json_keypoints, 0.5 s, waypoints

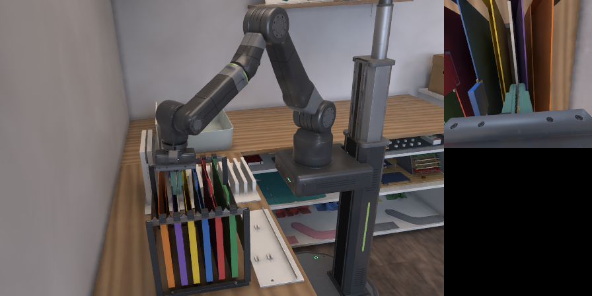R 589 267 248, 6 0 -100, 100 -1 6, 4. Base. Camera 592 1194 766, -14 -91 -40, -98 17 -5
{"arm": {"points": [582.2, 267.2, 367.6, 577.1, 267.4, 247.1, 600.6, 267.1, 248.4]}, "base": [0.0, 0.0, 0.000]}

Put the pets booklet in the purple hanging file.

{"arm": {"points": [582.4, 267.4, 363.6, 569.6, 267.4, 242.7, 608.1, 267.1, 244.8]}, "base": [-0.1, 0.0, 0.000]}
